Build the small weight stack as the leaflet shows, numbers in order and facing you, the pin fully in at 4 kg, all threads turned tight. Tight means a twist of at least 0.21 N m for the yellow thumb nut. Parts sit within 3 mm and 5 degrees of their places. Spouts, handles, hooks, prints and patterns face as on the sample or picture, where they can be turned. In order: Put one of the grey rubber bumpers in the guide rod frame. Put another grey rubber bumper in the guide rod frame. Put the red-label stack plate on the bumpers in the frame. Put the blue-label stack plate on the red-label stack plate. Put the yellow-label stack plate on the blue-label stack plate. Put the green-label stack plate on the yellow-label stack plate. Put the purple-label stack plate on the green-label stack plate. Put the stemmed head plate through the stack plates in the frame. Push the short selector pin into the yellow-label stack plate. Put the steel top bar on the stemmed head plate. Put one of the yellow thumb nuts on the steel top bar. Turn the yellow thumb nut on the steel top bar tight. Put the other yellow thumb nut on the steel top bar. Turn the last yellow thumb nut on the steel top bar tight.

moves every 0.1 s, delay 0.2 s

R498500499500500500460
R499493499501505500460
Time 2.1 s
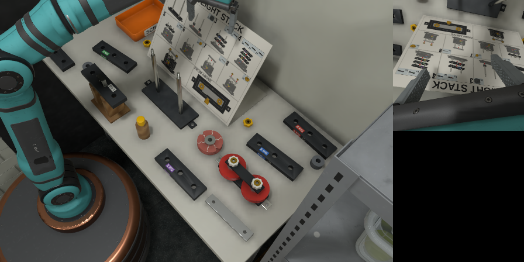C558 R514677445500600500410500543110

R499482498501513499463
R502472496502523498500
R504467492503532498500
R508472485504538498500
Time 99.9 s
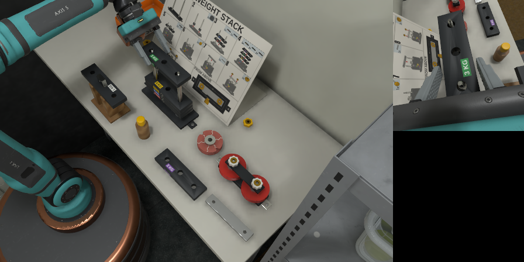C558 R476700435548570446425501434062

R500498498
R500498497
R501498497499500499500
hold
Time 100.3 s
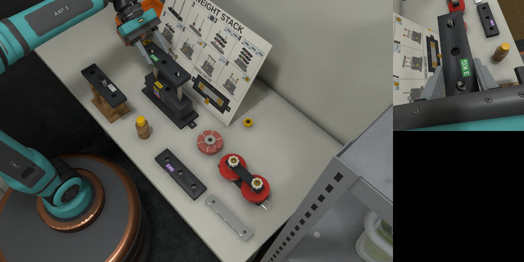C558 R476700435548570446425500434052

hold
hold
R499502501
R499508501
R499519501
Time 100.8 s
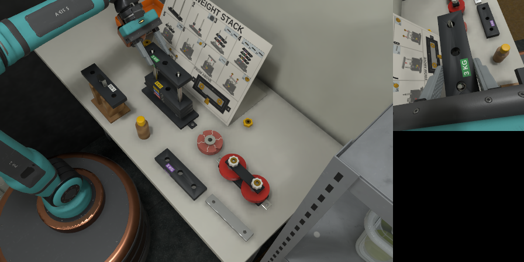C558 R476700434547570446425500434052

R499529500
R499540499
R499548499
R499547500
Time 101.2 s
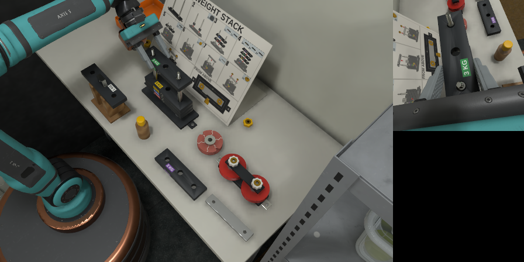C558 R476707434548570446425500434052

R498541500
R498529500
R498519500
R499509499
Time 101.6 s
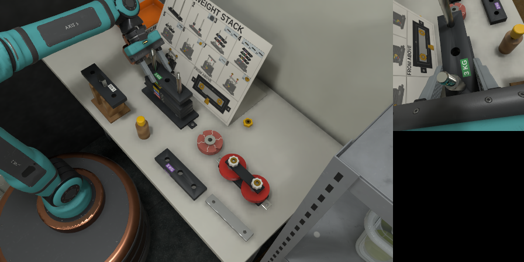C558 R476723434548570446425500434052

hold
hold
hold
hold
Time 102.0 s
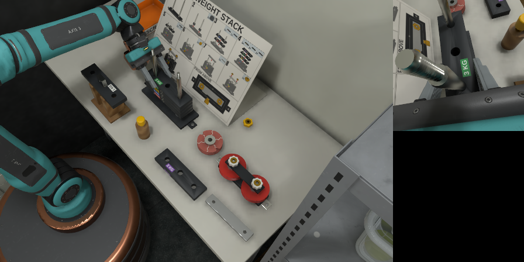C558 R476727434548569446425500434052

hold
R499499500
hold
hold
R499499500498500499520
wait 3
R499501499500500500500
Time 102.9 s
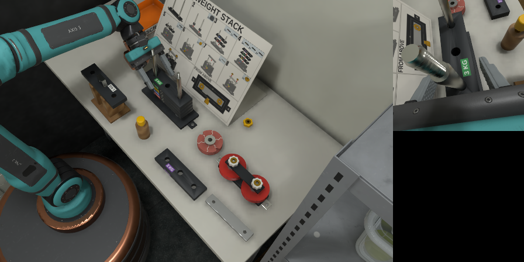C558 R476726435548568445425500434072

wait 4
R500501499
hold
hold
R499488500
R498474500500500500504
R497454501
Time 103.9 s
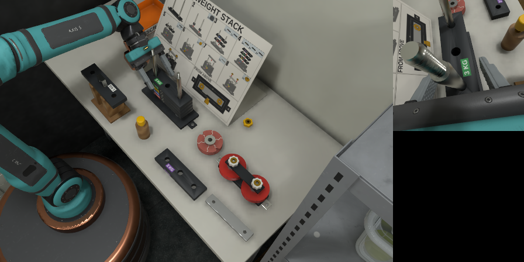C558 R476726434548568445425500434072

R496443501501500501500
R497436495503500502500
R497438486505500504500
R496455466507500506500
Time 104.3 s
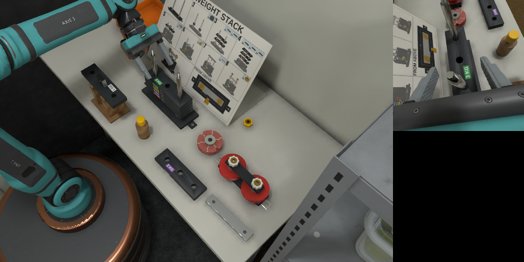C558 R475709435548569446425500434076

R495478450508500507500
R495503438507500507500
R496520435507500505500
R499530436506499505500
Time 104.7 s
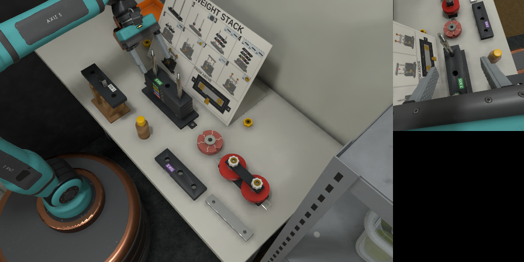C558 R474698421542577452425500434076

R502534437506499505500
R507536438505499505500
R510537439505500505500
R514538440505500505500
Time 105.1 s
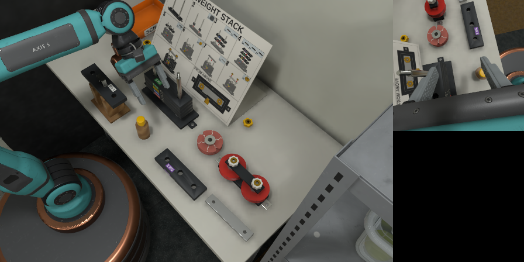C558 R475708400537583459426500433076

R518539442506500505500
R522540443506500505500
R526540445506500505500
R528540448505500505500
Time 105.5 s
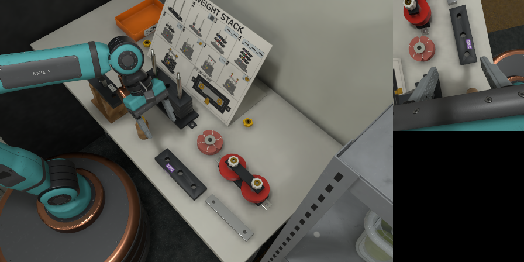C558 R480720380532588465426500433076

R528539454504500504500
R521536466504500503500
R513531479503500502500
R505521491
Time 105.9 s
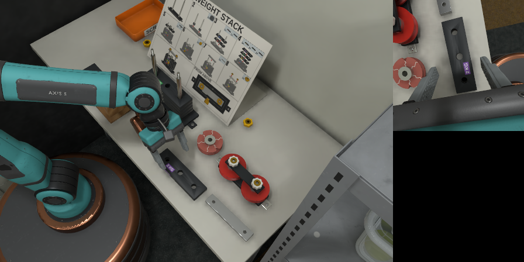C558 R490733365528591470426500432076

R502511497
R500504499
hold
hold
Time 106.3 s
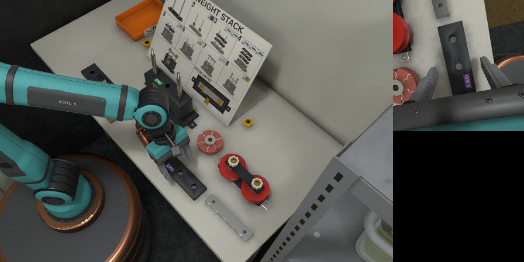C558 R491738362527592471426500432076

R500511500
R500522500
R500530501
R500528501
R499518500
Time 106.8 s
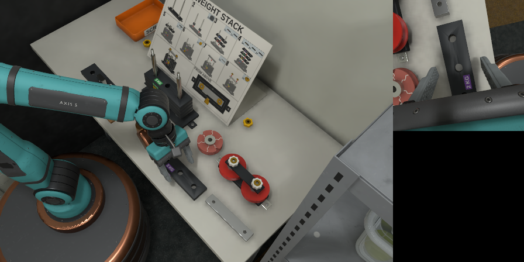C558 R491742362527592471426500432076

R499509500
R499503499
R499501500500500500460
hold
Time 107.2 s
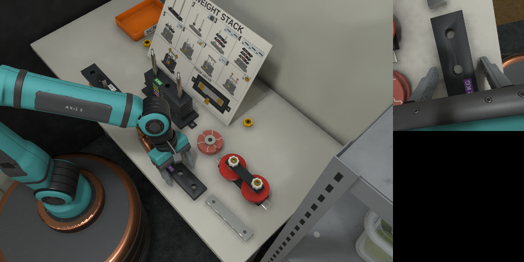C558 R491748363527592471426500432076

hold
hold
hold
hold
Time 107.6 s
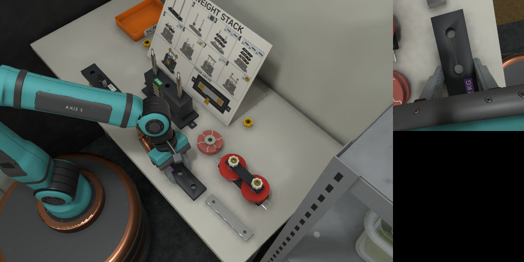C558 R491748363526592471426500432052

R500489499
R500475500
R499456502
R495439507
R491433516
R487434524
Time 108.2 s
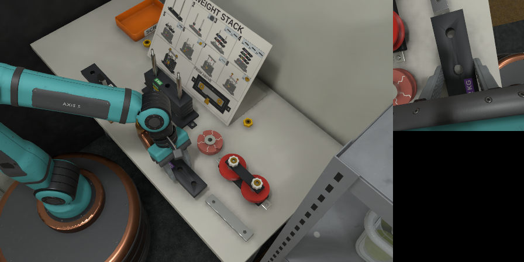C558 R491737363526592471426500432052

R484442534500501500500
R480448541
R478455549
R477459552500500499500
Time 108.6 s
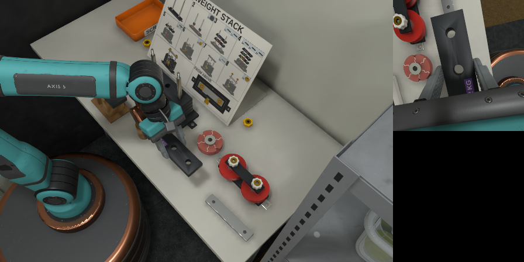C558 R486717373525592471426499433052

R477462555
R478463556
R481465557500500500500
R485466559
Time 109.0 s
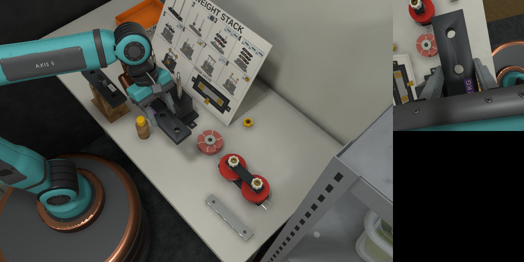C558 R479705391526592471425500433052

R493469560
R502472561
R511476560
R516481556
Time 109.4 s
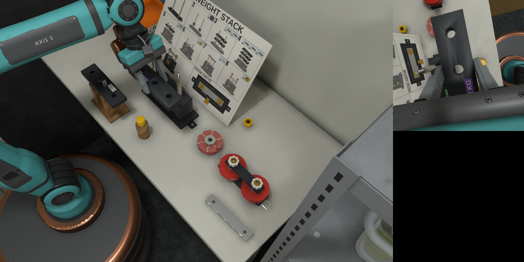C558 R476694411526592471425500434052

R515492543
R510503527
R504507512
R501504504
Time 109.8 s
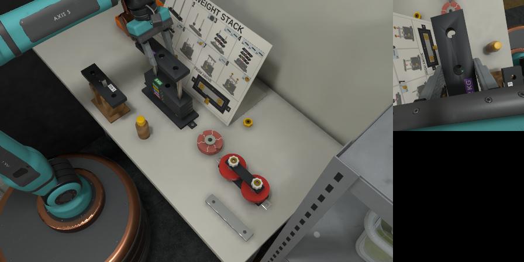C558 R481691427525592471425499433052

hold
hold
R499505500
R498512501500501499500
R497517501
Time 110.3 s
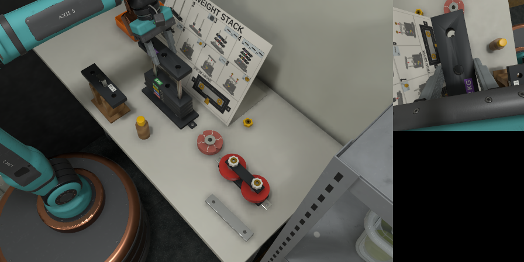C558 R481692428526592471425500433052

R497516502
R497513501
R498510501
hold
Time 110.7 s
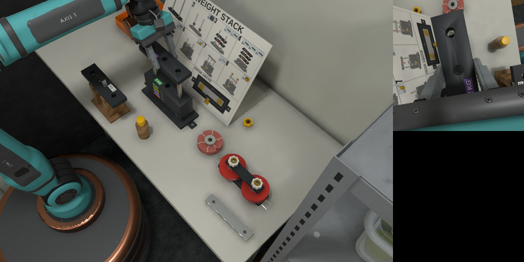C558 R481698429526592471425500434052

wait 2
R498499500
R498499501
hold
R498502500500500500510
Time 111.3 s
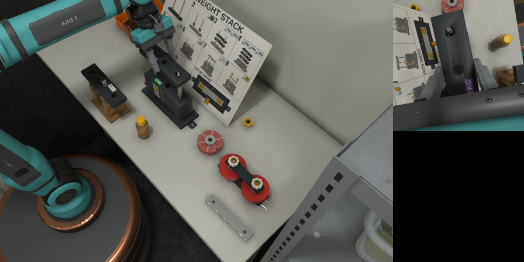C558 R481701429526592471425500434052

hold
hold
hold
hold
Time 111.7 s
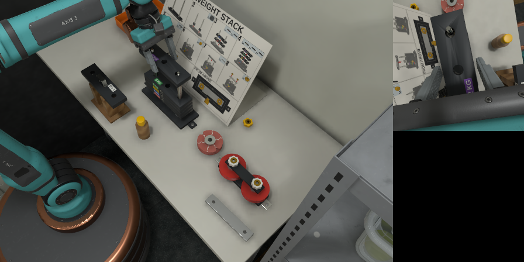C558 R480701429526592471425500434062

hold
R499501500499500499500
R497500502495500495500
R494499506490500491500
R491498509484500486500
R489498511481500484500
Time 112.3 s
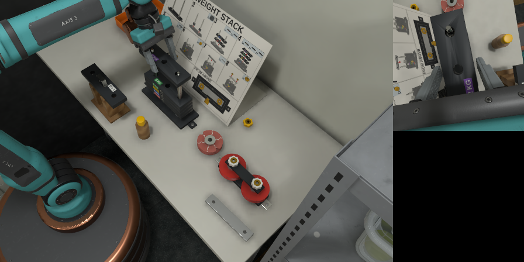C558 R480701430528590468425500434062

R489498511481500484500
R490498510484500486500
R493498506490500491500
R497499502495500495500
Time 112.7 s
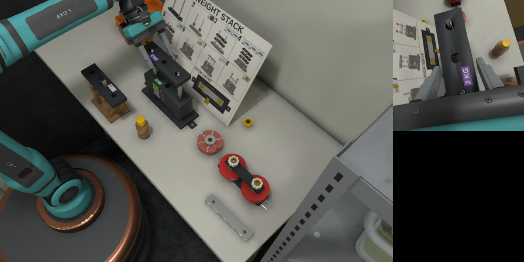C558 R477700434543576451425500434062

hold
hold
R499501499
hold
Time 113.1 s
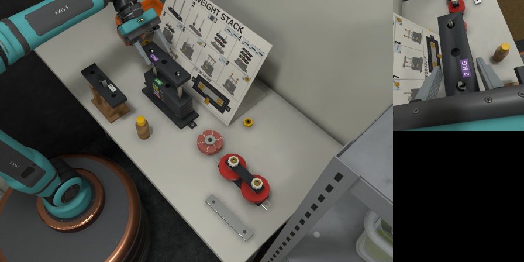C558 R476700435548569446425500434062

hold
R499501500500500500474
hold
R500500499
R500499498499499500500
R501499497
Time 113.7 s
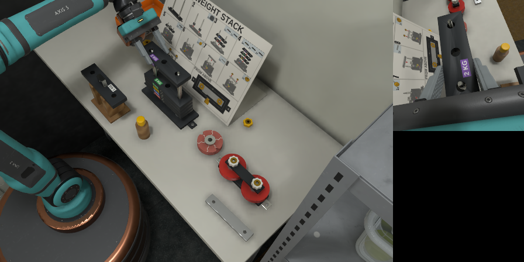C558 R476700435548569446425500434052

hold
hold
hold
hold
hold
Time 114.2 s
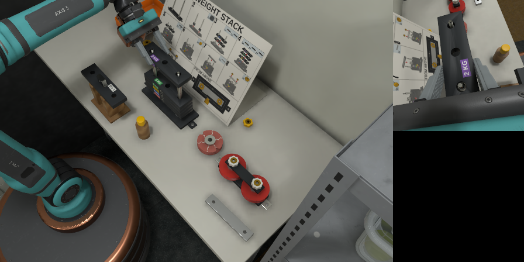C558 R476700434548570446426499433052

R499501499499500498500
R499507499
R499516499
R499525500
R499535500
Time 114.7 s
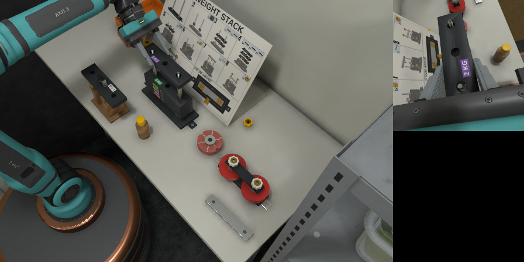C558 R476702434548570446425500433052

R498541500
R498539499
R498532499
R499522499
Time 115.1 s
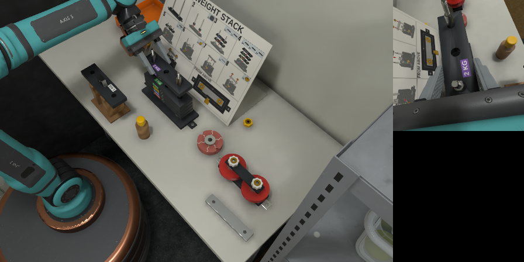C558 R476714434548569446425500433052

R499515500
R499508500
hold
R498500500499500499500
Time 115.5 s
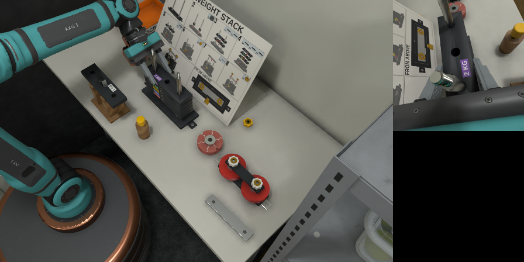C558 R476722434548570446425500433052

hold
hold
R499500500499500499520
hold
hold
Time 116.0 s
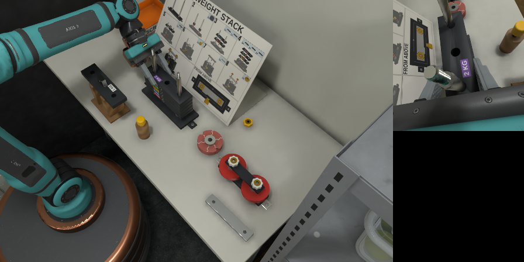C558 R476723434548569446425500433062

hold
hold
hold
R495491503
R492480507
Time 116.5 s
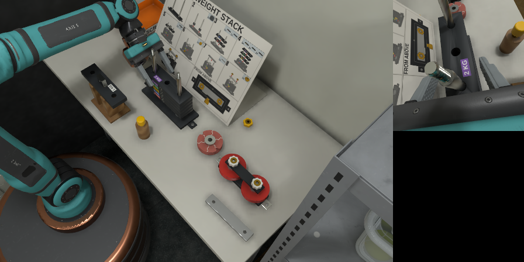C558 R476722434549568445425500433072

R492462508
R494449505
R497440502
R499436500500500500468
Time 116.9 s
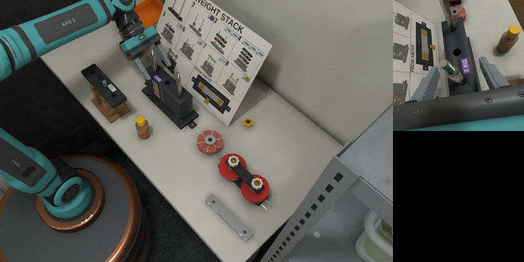C558 R474712437549568446426500433072

R500436499501500500500
R499439499502501501500
R497453499506501505500
R493468499511501509500
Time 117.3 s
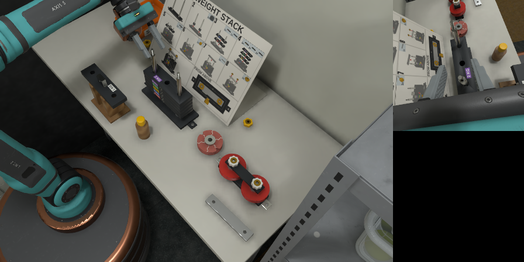C558 R474691437548569446426501433040

R489483498515500513500
R484491497517500514500
R479499495517500515500
R474504495517500515500
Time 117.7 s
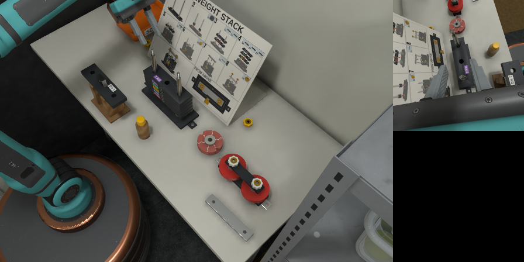C558 R471682437538582457425501434040

R468511493517500515500
R463516491518500515500
R459522489518500515500
R457524489518501515500
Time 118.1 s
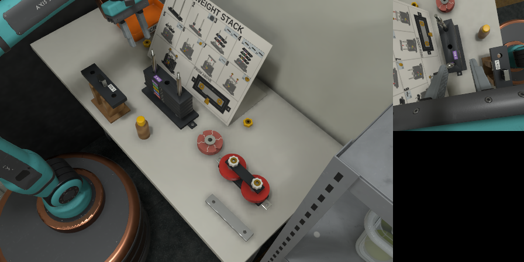C558 R461685435523594475425501434040

R458526489517501515500
R460525490517501516500
R461524490517500516500
R461523490518500516500
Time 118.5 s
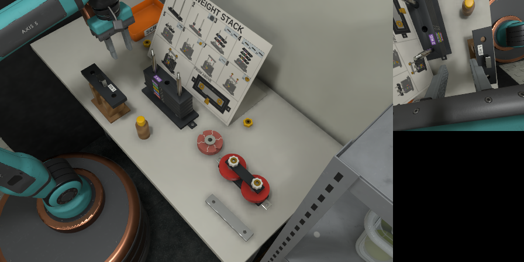C558 R447693431506600494424501435040

R462524491518500515500
R464524492517500515500
R473524494515500513500
R482522497512500511500
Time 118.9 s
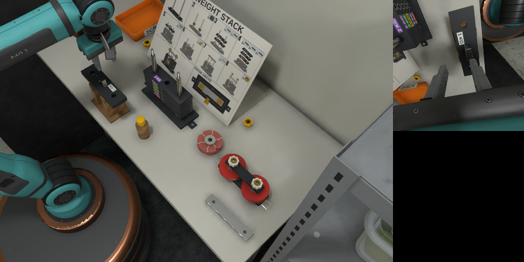C558 R434701428488598515424500435040

R492516498508500507500
hold
hold
R500501500
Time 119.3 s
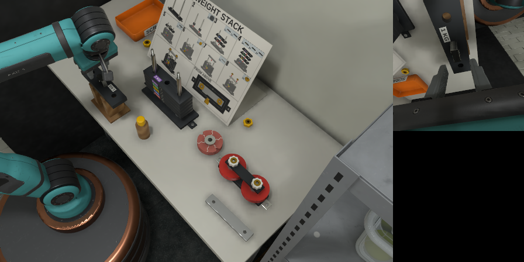C558 R430706427478594526424500435040

hold
R500503500
R500512499
R501522500
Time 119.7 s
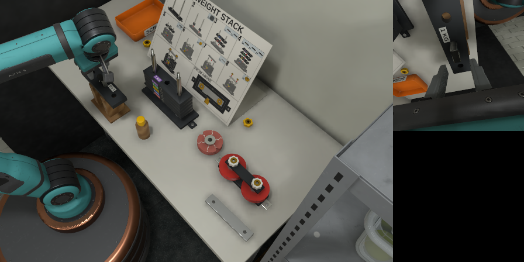C558 R430706428478594526424500435040

R501528500
R501527500
R501519500
hold
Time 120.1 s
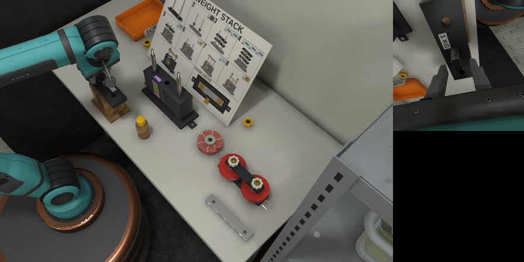C558 R430714428478594526424500435040

hold
R500501499500501500460
hold
hold
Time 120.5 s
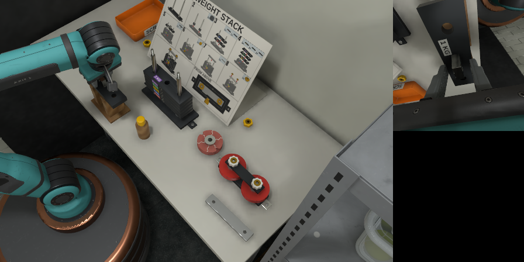C558 R430716428478594526424500435036

hold
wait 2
R500489499
R500476499
R500456499
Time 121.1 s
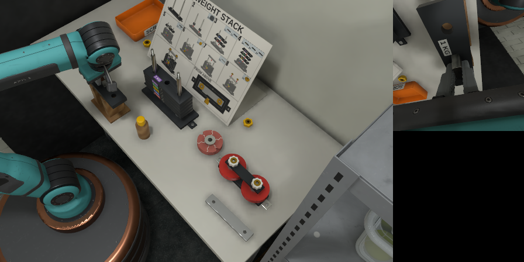C558 R430716428478594526424500435014

R500441499
R501432499500501500500
R501434499499503500500
R502447499497510501500
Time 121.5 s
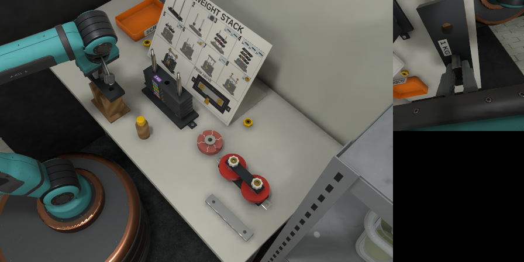C558 R430703428478594526424500435014

R502463498494517502500
R504474498491524502500
R506479498490528502500
R509481499490530502500
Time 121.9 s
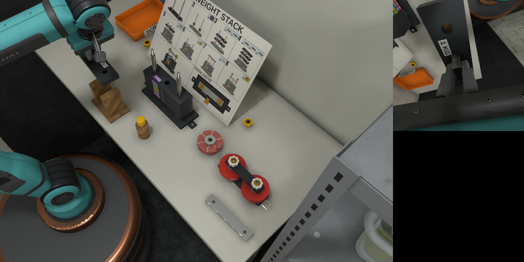C558 R431687428480595523416495446014

R511483499490531502500
R513485499490531502500
R515487499491531501500
R518489499491530500500
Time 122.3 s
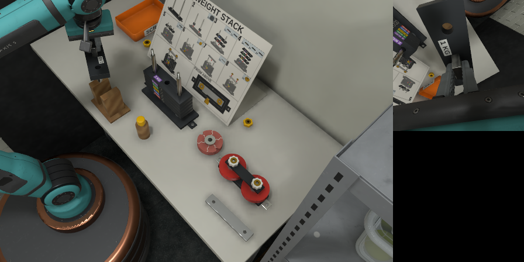C558 R434681428485597517403489479014

R520491499492530499500
R522493500492531499500
R523495500492531499500
R525495500493531498500
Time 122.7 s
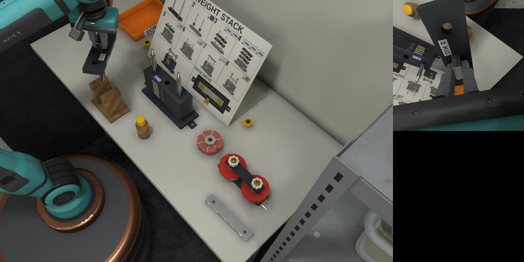C558 R440678428490599511402489516014

R526496500493531498500
R525496499494531497500
R524496499494531497500
R525496500494531496500
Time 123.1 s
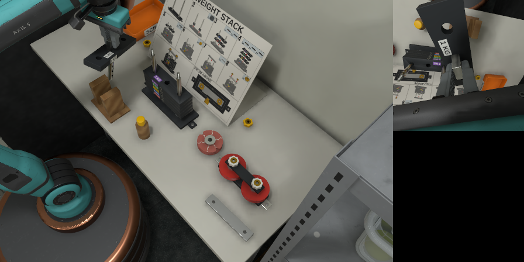C558 R449678428496600506415494552014

R525495500494532496500
R525496501495532496500
R525495500496531495500
R524496500496531494500
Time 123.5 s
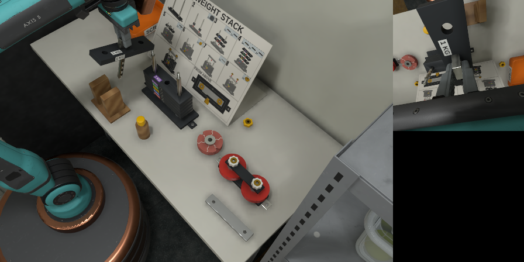C558 R457677428501600499440502580014

R524496500496531494500
R524496501496531494500
R524496500497531493500
R522498500497531492500
